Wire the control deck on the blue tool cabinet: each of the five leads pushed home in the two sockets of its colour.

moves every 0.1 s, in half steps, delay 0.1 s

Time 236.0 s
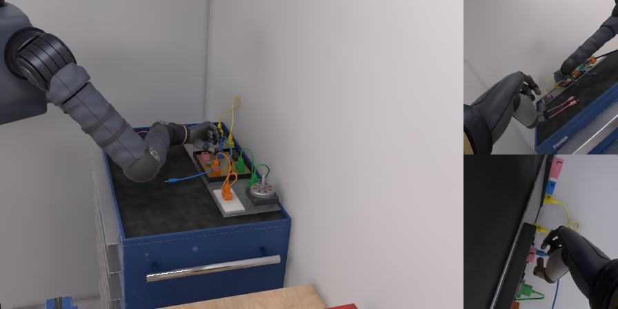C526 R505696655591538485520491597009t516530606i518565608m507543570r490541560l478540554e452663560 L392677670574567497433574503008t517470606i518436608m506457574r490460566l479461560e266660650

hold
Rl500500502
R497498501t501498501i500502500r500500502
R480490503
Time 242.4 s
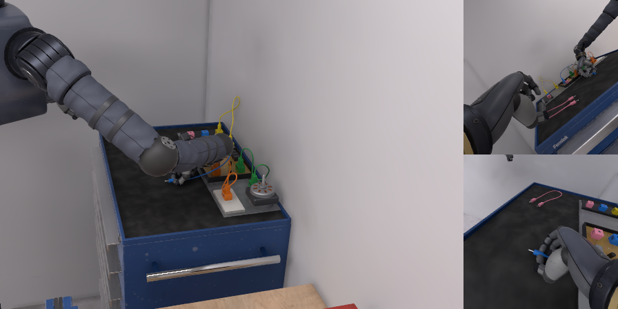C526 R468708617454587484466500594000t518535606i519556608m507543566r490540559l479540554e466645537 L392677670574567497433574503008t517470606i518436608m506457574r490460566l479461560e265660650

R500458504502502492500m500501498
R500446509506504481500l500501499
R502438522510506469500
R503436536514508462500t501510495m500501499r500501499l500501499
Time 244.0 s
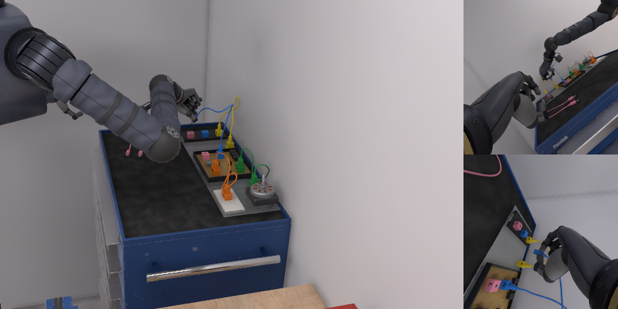C526 R483678674570570511489496599000t518535606i519555608m507545563r490543556l478542551e465650564 L392677670574567497433574503008t517470606i518436608m506457574r490460566l479461560e265660650

R524518574503510452500e463520578
R520522563503508456500e461518568
R517532552502504467500
R517544544501502482500
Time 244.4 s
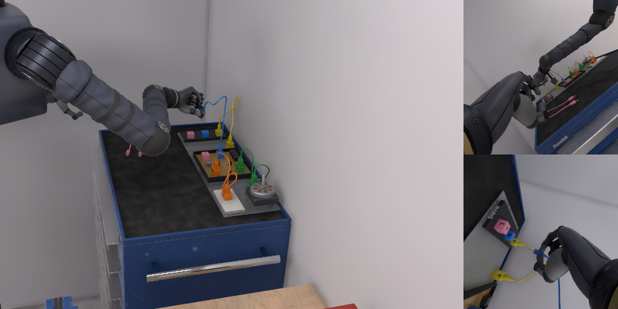C526 R489680690590542508494495600000t518536606i519555608m507545563r490543556l478542551e457655581 L392677670574567497433574503008t517470606i518436608m506457574r490460566l479461560e265660650

R514546528
R508538511
R504528502t501519488i504481486
R502518496t501515491i504484489m500500499r500501499l500500499
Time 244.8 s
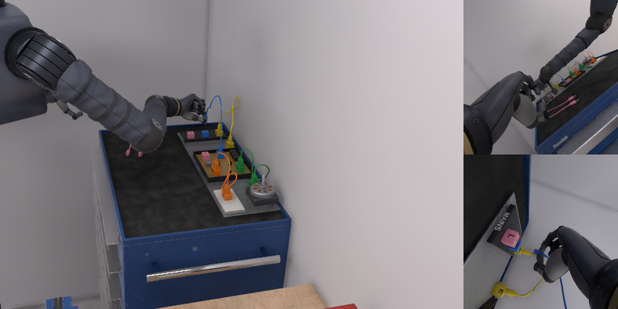C526 R491688695592538507494495600000t518536606i519555608m507545563r490543556l478542551e451656589 L392677670574567497433574503008t517470606i518436608m506457574r490460566l479461560e265660650

R501508498t500511494i502488492m500501498r500501498l500501499
Rt500509495i502490493m500500499r500500499
R500502500
Rm500500501l501499501
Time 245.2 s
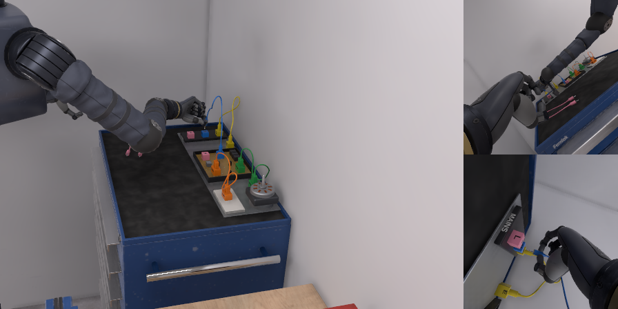C526 R491689695592538507494495600000t517535606i521555608m507545561r490544555l478543550e451657589 L392677670574567497433574503008t517470606i518436608m506457574r490460566l479461560e265660650

hold
hold
hold
hold
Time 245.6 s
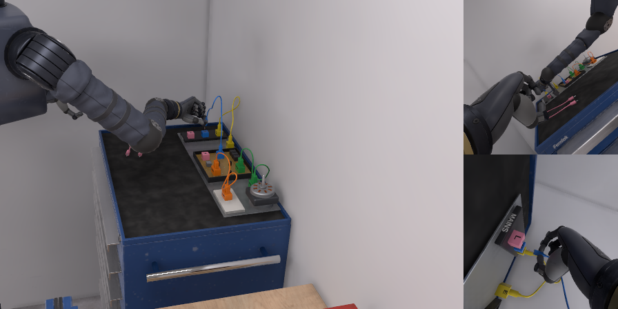C526 R491689695592538507494495600001t517535606i520555608m507546562r490543555l478542551e451657589 L392677670574567497433574503008t517470606i518436608m506457574r490460566l479461560e265660650

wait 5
R503508499506500501500t502511495i501490494
R503514499511502501500
R501512498
R500506500503500499500
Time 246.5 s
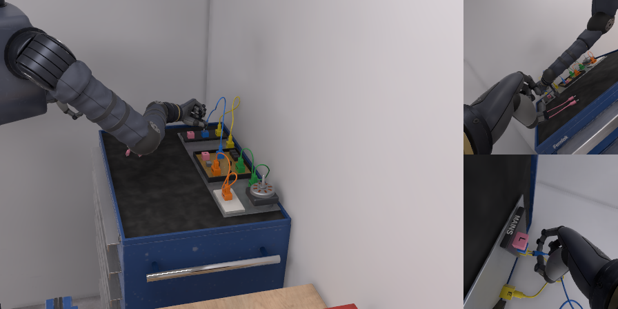C526 R492691695592538508495491599000t516535607i526554608m507546562r490543555l478542551e450658588 L392677670574567497433574503008t517470606i518436608m506457574r490460566l479461560e265660650

R500506500
R499506502t505511493i495491494
R499506502
R500504500
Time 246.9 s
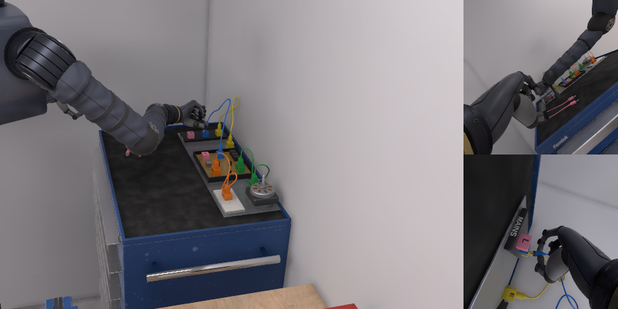C526 R492693695592538509495490599000t516535606i521555608m507546562r490543555l478542551e449658589 L392677670574567497433574503008t517470606i518436608m506457574r490460566l479461560e265660650

Rt505513493i502488493
Rt504515492i503487491
Rt504517490i504485489
Rt504519489i504483488
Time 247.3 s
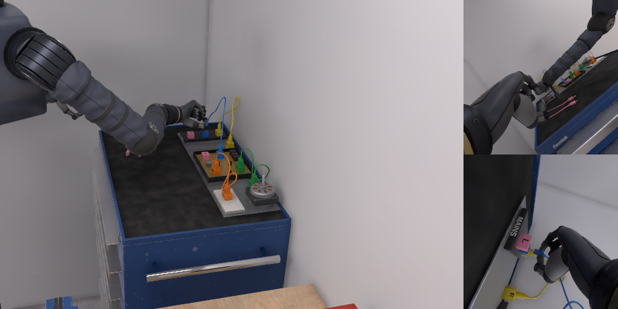C526 R492692695592538509495490599000t518535606i519555608m507546562r490543555l478542551e449658589 L392677670574567497433574504008t517470606i518436608m506457574r490460566l479461560e266660650

Rt505521487i505481486
Rt505522486i505480485
hold
hold
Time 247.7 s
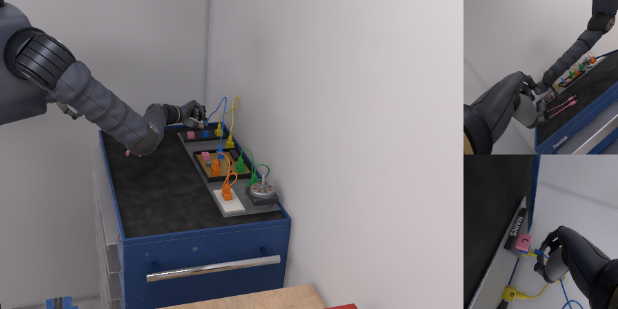C526 R492692695592538509495490599000t518535606i519555608m507546562r490543555l478542551e449658589 L392677670574567497433574504008t517470606i518436608m506457574r490460566l479461560e266660650

R500500500
R501496498
R505496498
R510494499t502520488i504482487
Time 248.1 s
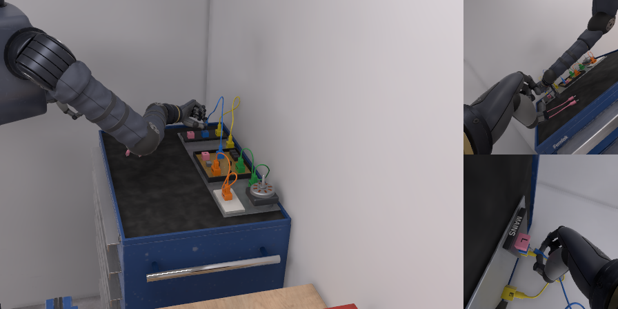C526 R492692695592538509495490599000t519535606i519555608m507546562r490543555l478542551e449658588 L392677670574567497433574503008t517470606i518436608m506457574r490460566l479461560e266660650

R508494498t502516491i504485490l500501500
Rt501511494i502489493m500500499r500501499l500501499
Rt501510495i502491494
R502500501m499500500
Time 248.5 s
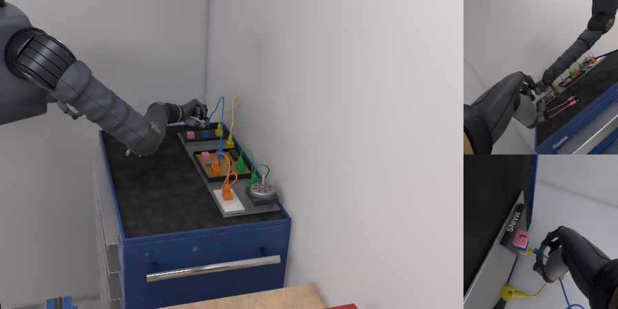C526 R493691695592538509495490599000t519535606i521555608m507546562r490544555l478543550e450658588 L392677670574567497433574503008t517470606i518436608m506457574r490460566l479461560e265660650

Ri500490493m500500501r500499501l500499501
R500500500
hold
hold
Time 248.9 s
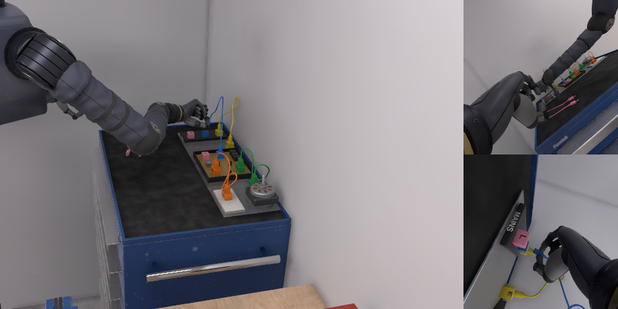C526 R493691695592538509495490599000t519535606i519555608m507546562r490543556l478542550e450658588 L392677670574567497433574503008t517470606i518436608m506457574r490460566l479461560e265660650

hold
hold
hold
R497500501491498500500
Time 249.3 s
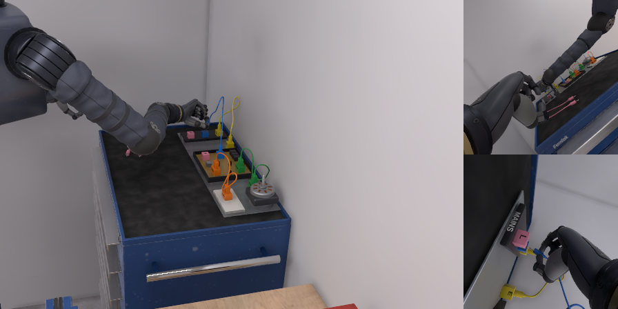C526 R493691695592538509495490599000t519535606i519555608m507546562r490543556l478542551e450658588 L392677670574567497433574503008t517470606i518436608m506457574r490460566l479461560e265660650

R496498503482498499500
R496498503479498498500
R495500502480498498500
R497500501487498500500
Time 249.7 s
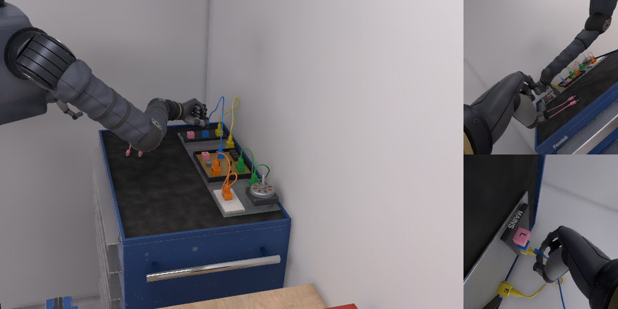C526 R492691695593538505493503600000t519535606i519555608m507546562r490543556l478542551e451656590 L392677670574567497433574503008t517470606i518436608m506457574r490460566l479461560e265660650

R499500502
hold
hold
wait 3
R500502500502500501500
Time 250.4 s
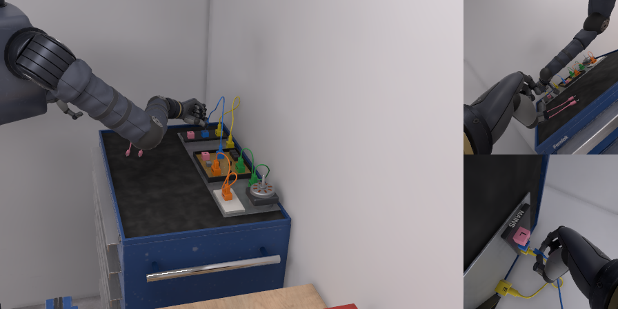C526 R492691695592538504493507599000t519535606i519555608m507546562r490543556l478542551e451655591 L392677670574567497433574503008t517470606i518436608m506457574r490460566l479461560e265660650

R503506499
R501508498502500501500
R500506500t500510495l501500500
R500504500
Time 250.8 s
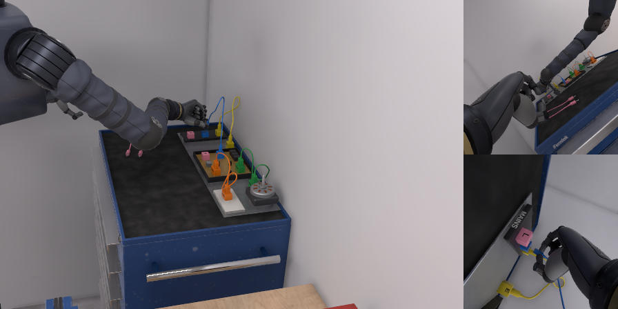C526 R492693695592538505493506600000t519535606i519555608m507546562r490543556l478542551e451656591 L392677670574567497433574503008t517470606i518436608m506457574r490460566l479461560e265660650

R500504500
hold
Rt501512494i503488492
Rt501514492i503486490
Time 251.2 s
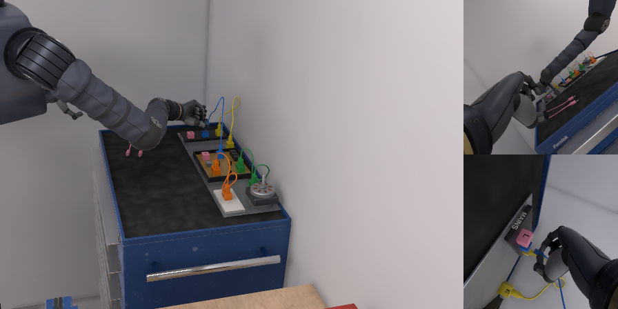C526 R492693695592538505492506600000t518535606i519555608m507546562r490543556l478542551e451656591 L392677670574567497433574503008t517470606i518436608m506457574r490460566l479461560e265660650

Rt502517491i504484489
Rt502519489i504482487
Rt502521487i505481485
Rt502521486i505480484
hold
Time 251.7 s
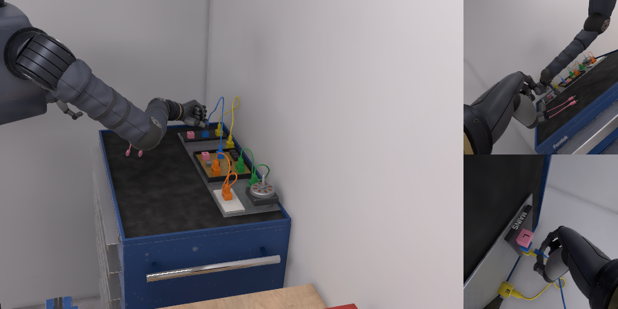C526 R492693695592538505492506600000t518535606i519555608m507546562r490543556l478542551e451656591 L392677670574567497433574503008t517470606i518436608m506457574r490460566l479461560e265660650

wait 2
R496502498
R494502499503500499500t502519488i505481486
R492502498
R490502497502500501500t501517490i504482487
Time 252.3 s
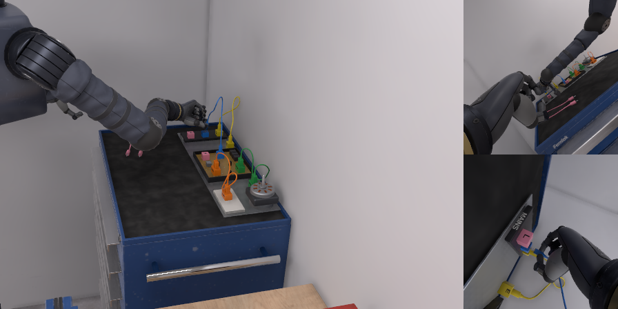C526 R492693695592538505493505600000t518536606i519555608m507546562r490543556l478542551e450656591 L392677670574567497433574503008t517470606i518436608m506457574r490460566l479461560e265660650

R492506498502500501500i504483487
R494508499502500501500t501516490
Ri504483487
R496504498t502516491
